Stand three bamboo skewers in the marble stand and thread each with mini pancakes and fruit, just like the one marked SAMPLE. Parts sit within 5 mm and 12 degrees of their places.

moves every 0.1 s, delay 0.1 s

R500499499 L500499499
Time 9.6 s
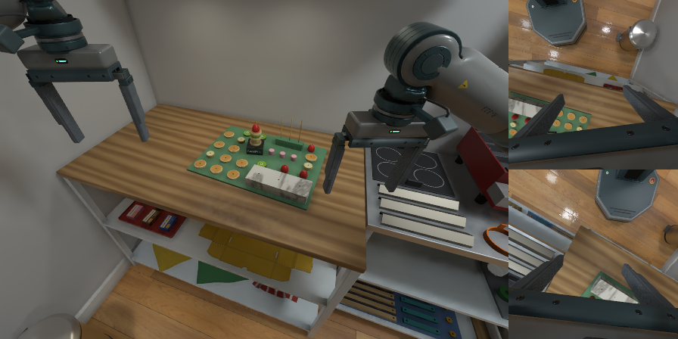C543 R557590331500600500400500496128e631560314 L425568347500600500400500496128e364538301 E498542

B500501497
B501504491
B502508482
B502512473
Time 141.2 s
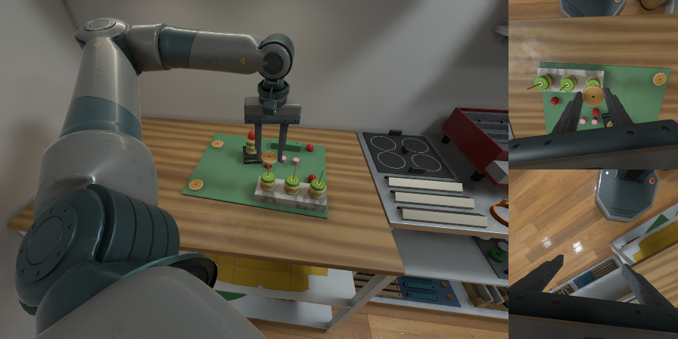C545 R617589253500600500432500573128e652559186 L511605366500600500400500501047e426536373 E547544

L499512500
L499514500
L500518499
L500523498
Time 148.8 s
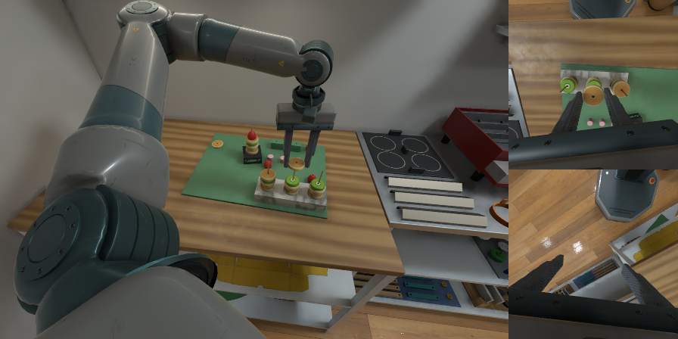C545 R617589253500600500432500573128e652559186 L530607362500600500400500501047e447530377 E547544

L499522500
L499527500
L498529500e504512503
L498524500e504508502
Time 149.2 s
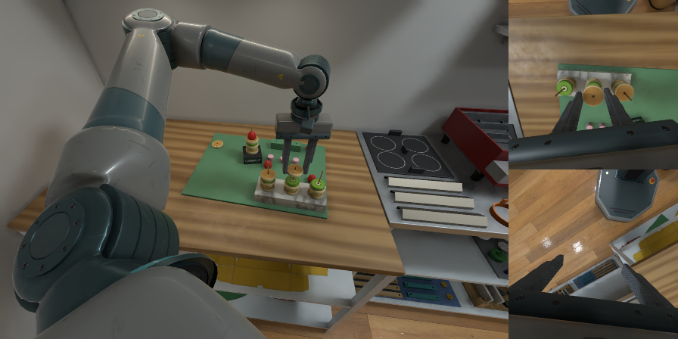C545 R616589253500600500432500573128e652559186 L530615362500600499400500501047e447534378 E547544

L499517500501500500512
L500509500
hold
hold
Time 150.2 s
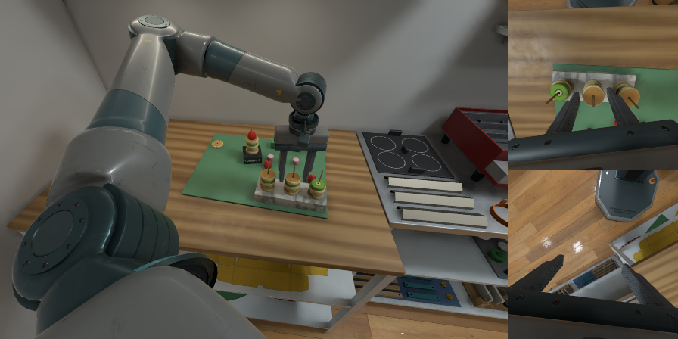C545 R616589253500600500432500573128e652559186 L529622362500600500400500501059e448536379 E547544

L489457511
L480451519
L468462530e463495491
L459477540e457504490
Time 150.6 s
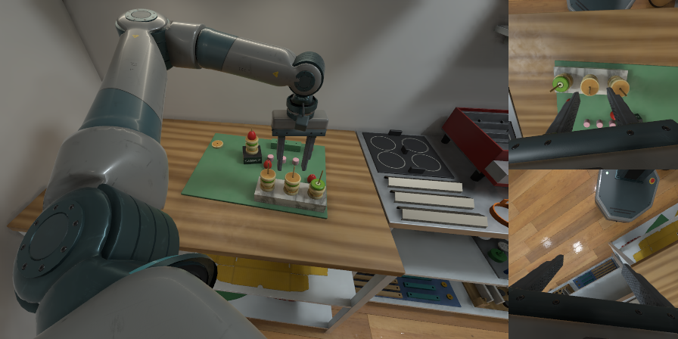C545 R616590253500600500432500573128e652559186 L526611365500600500400500501059e442533377 E547544

L454490546e456512490
L452496548e456516489
L451499549e461517489
L450499549e464516488
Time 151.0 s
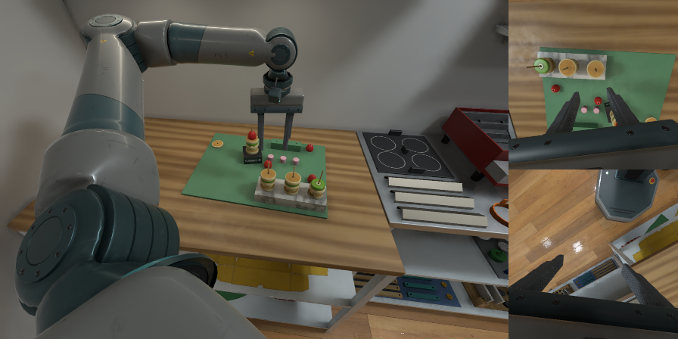C545 R617589253500600500432500573128e652559186 L513605380500600500400500501059e427536374 E547544

L450499549e470515489
L450500548e473513489
L451502548
L452507548
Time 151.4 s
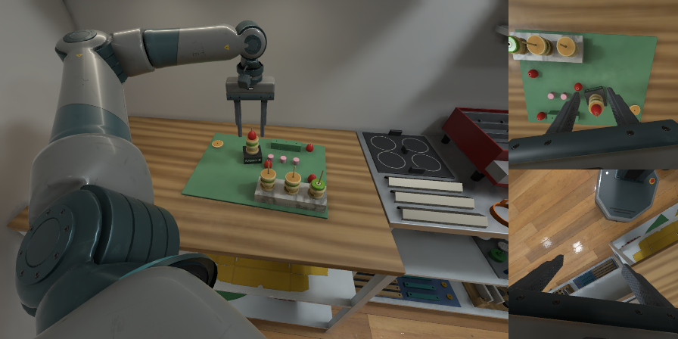C545 R617589253500600500432500573128e652559186 L496605397500600499400500501059e415541369 E547544

L456518545
L459531541
L462540538
L463544537
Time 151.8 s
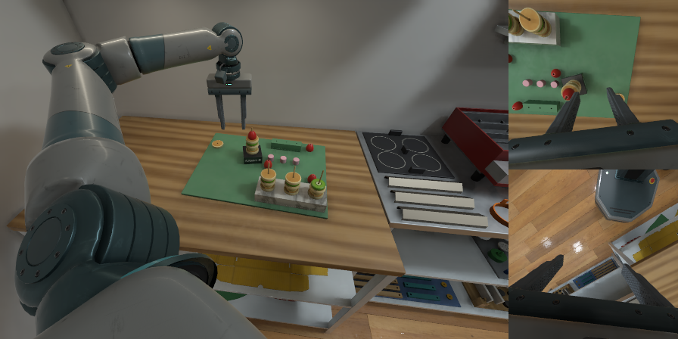C545 R617589253500600500432500573128e652559186 L481610412500600499400500501059e409546366 E547544

L464545537
L465545535501500500500
L470538530
L476530523
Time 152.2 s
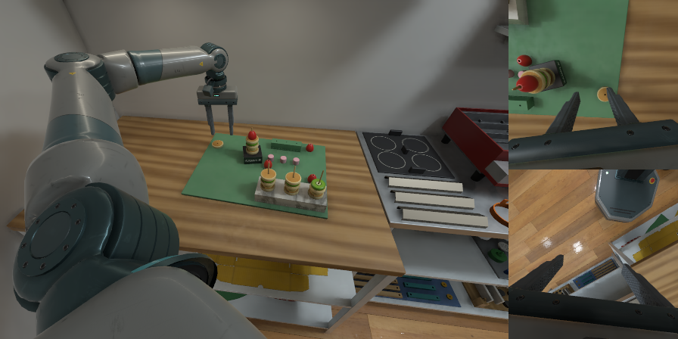C545 R617589253500600500432500573128e652559186 L468625425500600499400500501059e408550366 E547544

L486517514
hold
hold
hold
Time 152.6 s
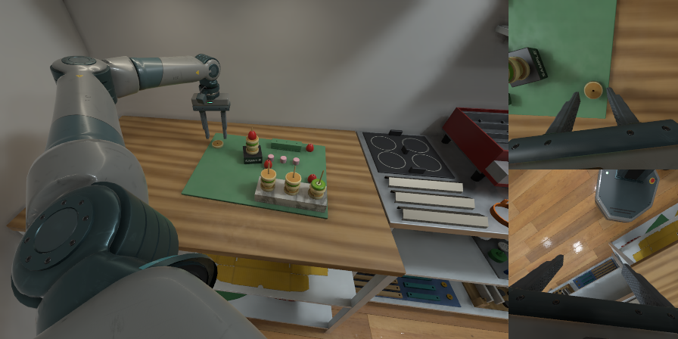C545 R617589253500600500432500573128e652559186 L462633431500600499400500501059e408552366 E547544

L500499499
hold
L500506499e505497502
L501518499
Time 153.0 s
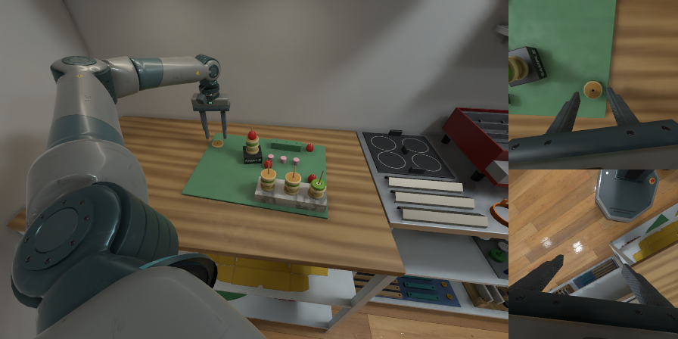C545 R617589253500600500432500573128e652559186 L462634431500600500400500501059e408552366 E547544

L501525499
L500525499
L500518499
hold
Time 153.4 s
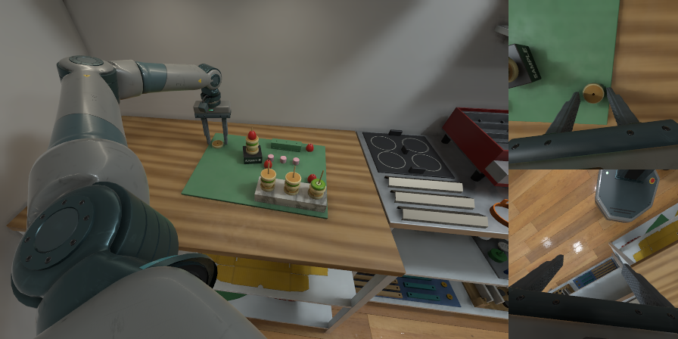C545 R617589253500600500432500573128e652559186 L462642431500600500400500501059e410552367 E547544

L500502498
hold
L500499498500500500486
hold
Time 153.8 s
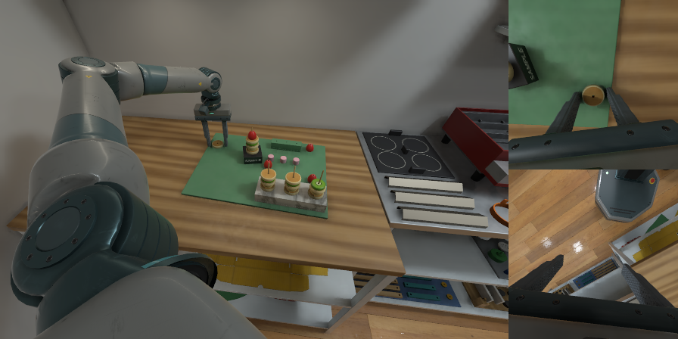C545 R617589253500600500432500573128e652559186 L462643431500600500400500501059e410552367 E547544

L500499499
hold
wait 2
L503486496
L507472492
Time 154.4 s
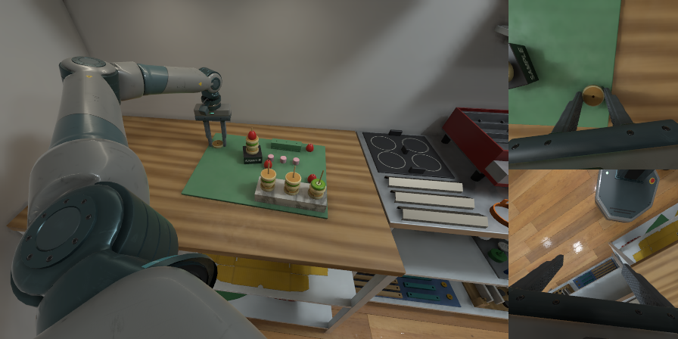C545 R617589253500600500432500573128e652559186 L462643431500600500400500501047e410552368 E547544

L517458484
L526452476
L534449470
L537449468
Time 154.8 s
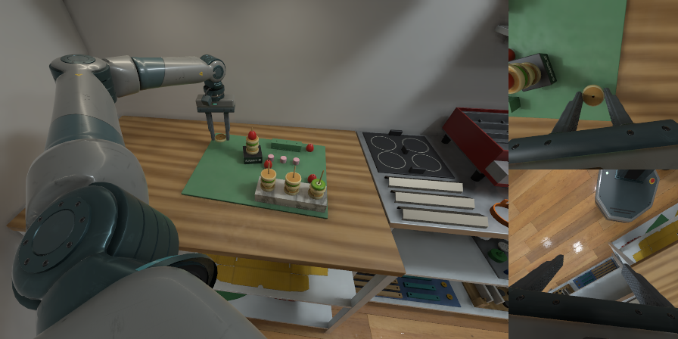C545 R617589253500600500432500573128e652559186 L469630426500600500400500501047e408551366 E547544

L537449467e509485504
L537450466e513482506
L539454464
L542461462
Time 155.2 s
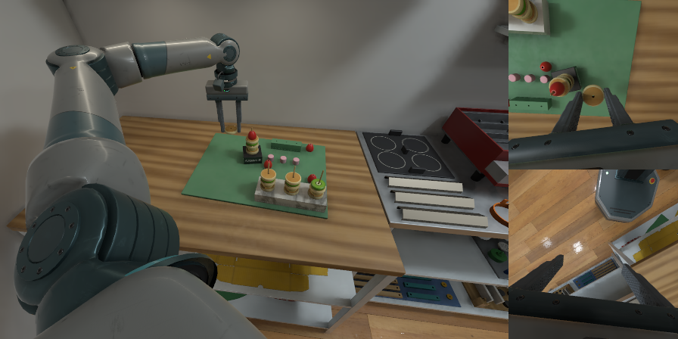C545 R617589253500600500432500573128e652559186 L481614415500600500400500501047e410547367 E547544

L547473458
L550485455
L552494454e531483512
L553498453
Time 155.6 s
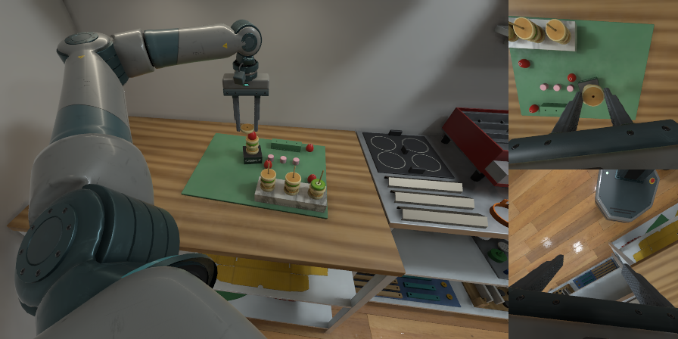C545 R617589253500600500432500573128e652559186 L497606402500600501400500501047e416542370 E547544

L553498453
L553498453
L553498453e546482511
L553499453
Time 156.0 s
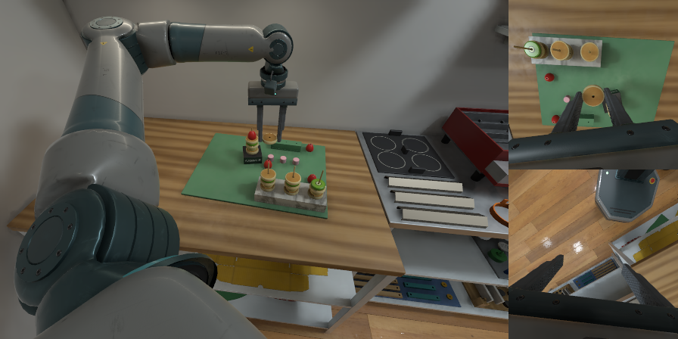C545 R617589253500600500432500573128e652559186 L515605387500600500400500501047e429536374 E547544

L553499453
L552499453
L552499453e560484504
L551498454
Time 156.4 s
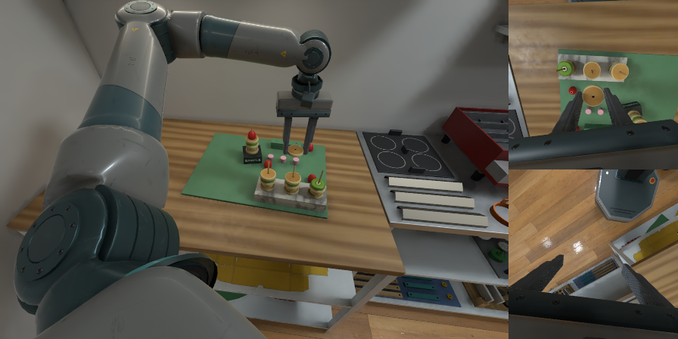C545 R617589253500600500432500573128e652559186 L532605371499600500400499501047e446530377 E547544

L544498460
L534499468
L520499481
L509499491
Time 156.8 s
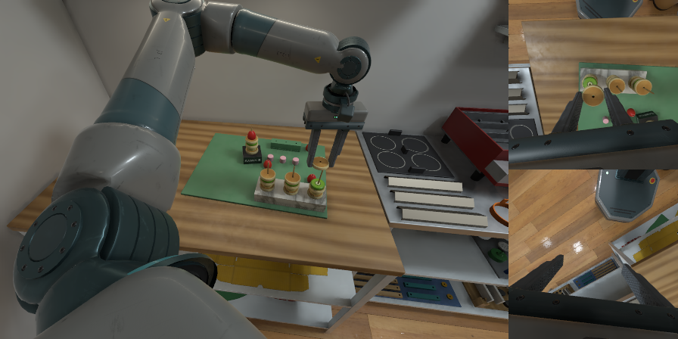C545 R616589253500600500432500573128e651559186 L547605359499600500400499501047e463526377 E547544

hold
hold
hold
hold
L499504499
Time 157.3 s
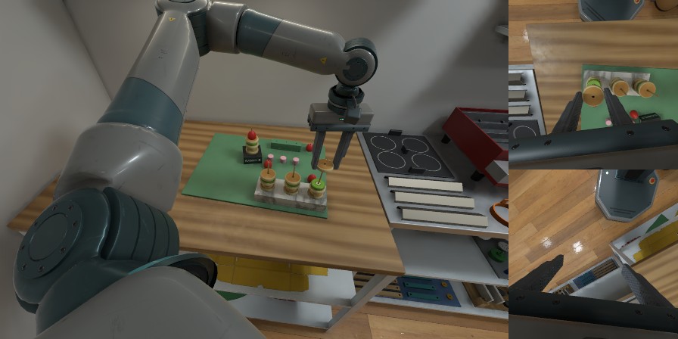C545 R616589253500600500432500573128e652559186 L548605358500600500400500501047e466525377 E547544

L499508499
L499512500
L499514500
L499518500
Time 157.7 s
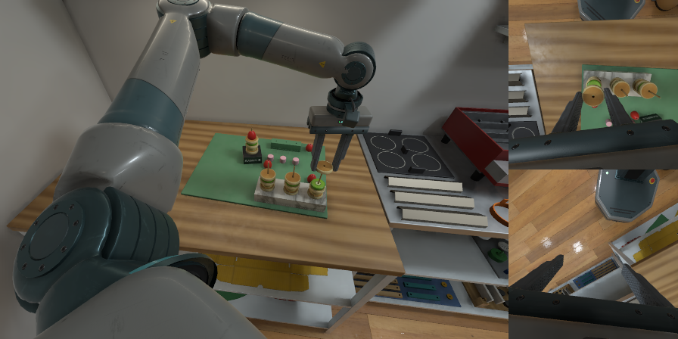C545 R616589253500600500432500573128e652559186 L548607358500600500400500501047e466527378 E547544

L498523500e505509502
L498527500
L498529500
L498524500
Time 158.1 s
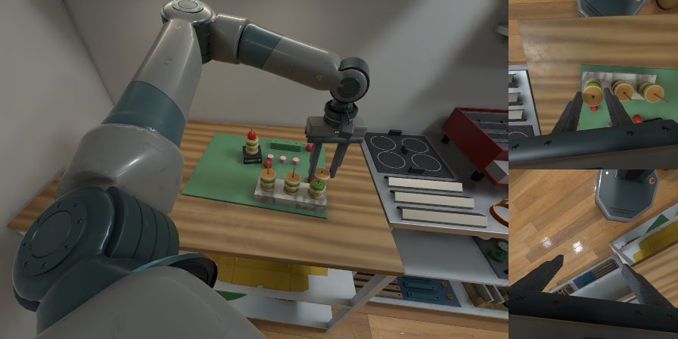C545 R616589253500600500432500573128e652559186 L548615358500600500400500501047e467530378 E547544

L498518500500500500512
L499509500
hold
hold
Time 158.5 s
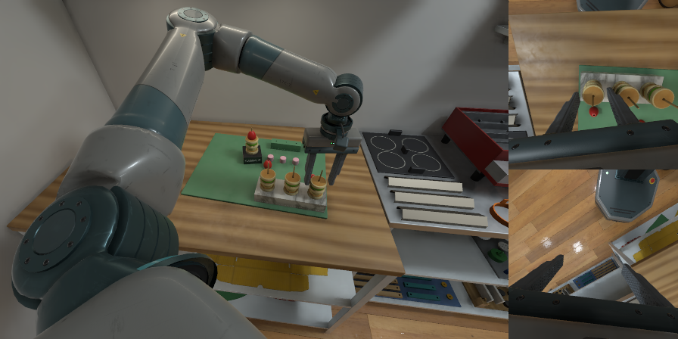C545 R616589253500600500432500573128e652559186 L547622358500600500400500501059e468533379 E547544

hold
hold
L501490508500498500500
L502483520500495500500
L504485537500490500500
